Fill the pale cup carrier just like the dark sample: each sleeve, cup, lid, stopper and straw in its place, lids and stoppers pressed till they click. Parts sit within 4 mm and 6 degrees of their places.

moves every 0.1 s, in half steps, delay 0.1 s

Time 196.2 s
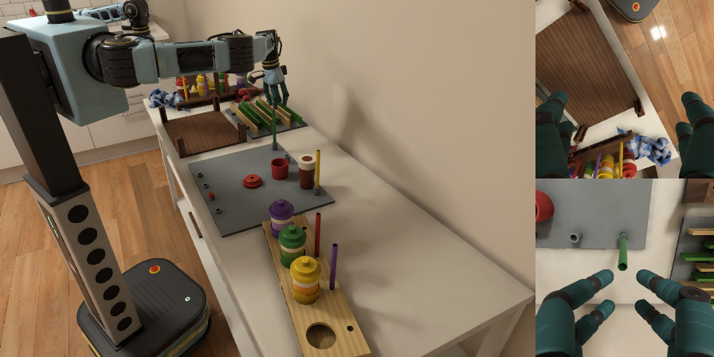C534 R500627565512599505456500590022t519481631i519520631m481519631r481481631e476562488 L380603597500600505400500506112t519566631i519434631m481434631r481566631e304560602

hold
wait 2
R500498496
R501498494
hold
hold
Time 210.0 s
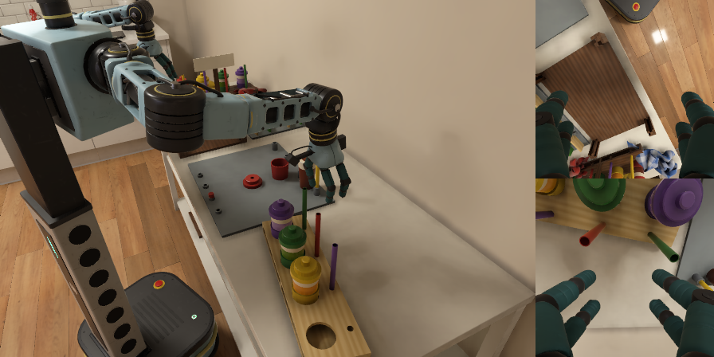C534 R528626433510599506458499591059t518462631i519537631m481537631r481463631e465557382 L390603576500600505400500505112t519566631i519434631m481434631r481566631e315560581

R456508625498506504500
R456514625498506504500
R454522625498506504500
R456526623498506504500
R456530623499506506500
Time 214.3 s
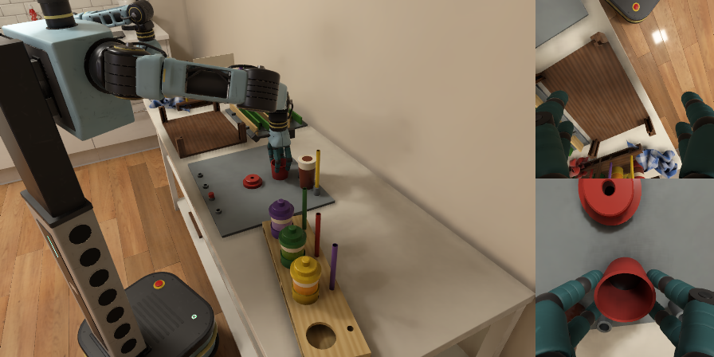C534 R501661515500600500473500596043t519471631i519530631m481530631r481471631e491572446 L390603576500600505400500505112t519566631i519434631m481434631r481566631e315560581

R498456498
R498470498
R500484500
R500494498500500500500
hold
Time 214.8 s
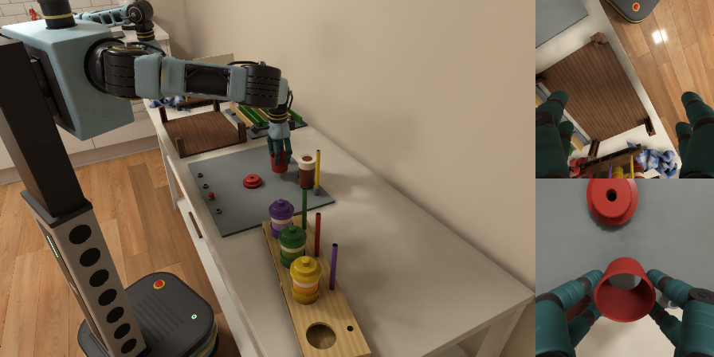C534 R501655515500600500473500596043t519471631i519529631m481530631r481471631e492570445 L390603576500600505400500505112t519566631i519434631m481434631r481566631e314560581

R498498498
hold
R497490490
R498474476
R497458448
R496450418500498500500
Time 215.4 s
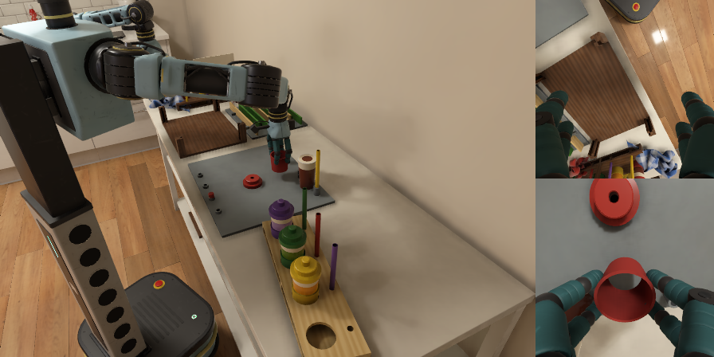C534 R501652513500600500473500596043t519471631i519529631m481530631r481471631e492568440 L390603577500600505400500505112t519566631i519434631m481434631r481566631e314560581

R495446392
R496444376
R497444372500498502500
R497446370
R499446369498498502500
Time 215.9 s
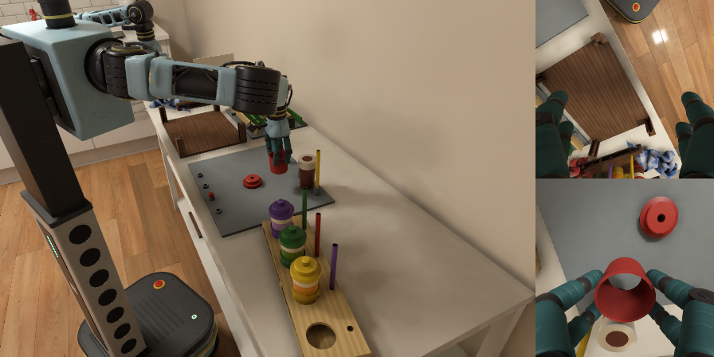C534 R501641490501600501471499596042t519471631i519529631m481530631r481471631e489562414 L390603576500600505400500505112t519566631i519434631m481434631r481566631e314560581

R501446369498498500500
R503444369498498500500
R503446369498498500500
R505446369e414490402
R507446369498498500500e409496411
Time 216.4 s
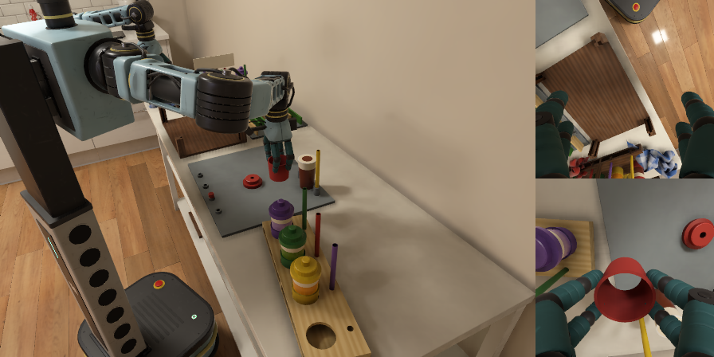C534 R501630463501600501470499595042t519471631i519529631m481530631r481471631e474558390 L390603576500600505400500505112t519566631i519434631m481434631r481566631e315560581

R509448368e406498421
R511454368498498502500e403500435
R513468364498498502500e408502447
R516484362
R518496360498498500500
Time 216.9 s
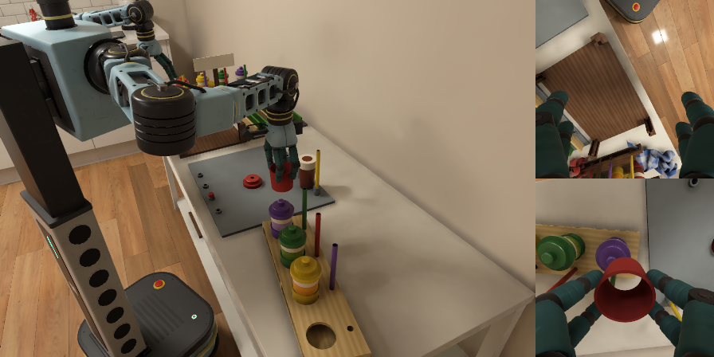C534 R504621438500600501469499595042t519471631i519529631m481530631r481471631e457558377 L390603576500600505400500505112t519566631i519434631m481434631r481566631e315560581

R520502359
R522504359498496500500e442496480
R524506359e450504487
R524506361
R526506361498498498500
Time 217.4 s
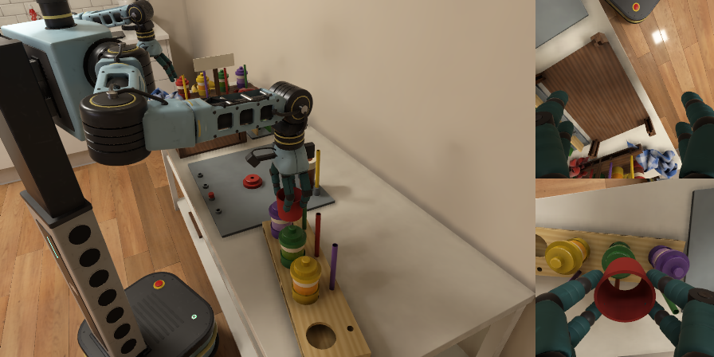C534 R509621406499600501467499594042t519471631i519529631m481530631r481471631e441558371 L390603576500600505400500505112t519566631i519434631m481434631r481566631e315560581

R528506360
R532508360498498498500
R533516366
R532530374498498498500e521514506
R529554389
